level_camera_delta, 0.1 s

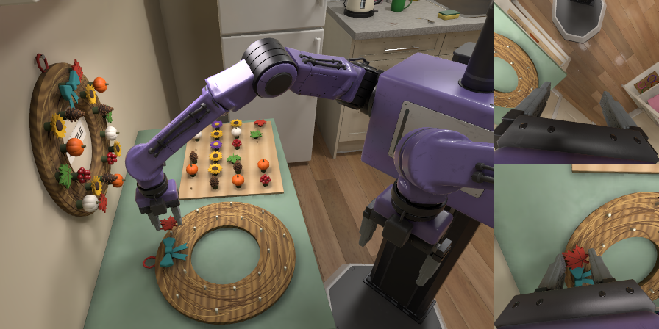R -237 663 569, 5 100 2, 97 -6 22, 45. L 224 485 328, 0 100 0, 67 0 -74, 94. Base. Camera 738, -3 64 77, 100 5 0

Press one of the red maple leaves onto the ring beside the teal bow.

R500522500500500501490 L500500499 B500500500
